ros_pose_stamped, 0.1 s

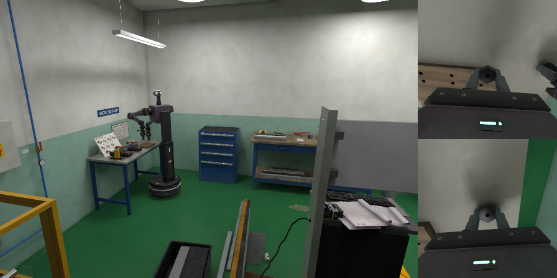R 524 -59 17, 0 0 -100, 50 -86 0, 34. L 429 101 78, 0 0 -100, 51 -86 0, 34. Base. Camera -3001 1994 1052, 68 -69 -25, -71 -70 0
right_pose: {position: {x: 0.5239, y: -0.0585, z: 0.0174}, orientation: {x: -0.965, y: -0.261, z: 0.002, w: 0.002}}
right_gripper: {position: 0.0338}
left_pose: {position: {x: 0.4289, y: 0.1015, z: 0.0777}, orientation: {x: -0.965, y: -0.263, z: 0.001, w: 0.000}}
left_gripper: {position: 0.0337}
base: {forward: 0.0000, left: 0.0000, turn_left: 0.000}

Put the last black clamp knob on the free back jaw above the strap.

right_pose: {position: {x: 0.5236, y: -0.0587, z: 0.0228}, orientation: {x: -0.965, y: -0.261, z: 0.002, w: 0.001}}
right_gripper: {position: 0.0001}
left_pose: {position: {x: 0.4299, y: 0.1027, z: 0.0834}, orientation: {x: -0.958, y: -0.288, z: 0.001, w: 0.000}}
left_gripper: {position: 0.0000}
base: {forward: -0.0001, left: 0.0000, turn_left: 0.000}
